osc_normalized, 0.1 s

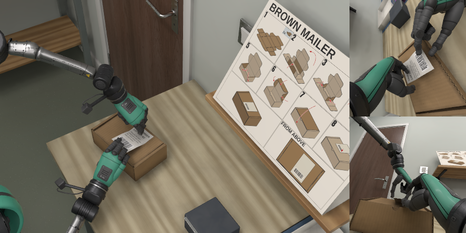R 509 -67 908, 80 53 -28, 41 -15 90, 11, tips 15 28 124, 15 66 126, 7 43 74, -10 40 66, -22 39 59. L 602 -30 893, 21 22 -95, -19 97 18, 24, tips 15 -19 125, 15 -73 125, 6 -44 75, -10 -40 66, -21 -39 59. Base. Camera 33 -894 2083, 44 51 -74, 75 -66 -1

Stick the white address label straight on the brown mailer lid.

[0.000, 0.000, 0.000, 0.000, 0.000, 0.000, 0.76, 0.000, 0.000, 0.000, 0.000, 0.000, 0.000, 0.000, 0.000, 0.000, 0.000, 0.000, 0.000, 0.000, 0.000, 0.000, 0.000, 0.000, 0.000, 0.000, 0.000, 0.000, 0.20, 0.000, 0.000, 0.000, 0.000, 0.000, 0.000, 0.000, 0.000, 0.000, 0.000, 0.000, 0.000, 0.000, 0.000, 0.000, 0.000, 0.000, 0.000]
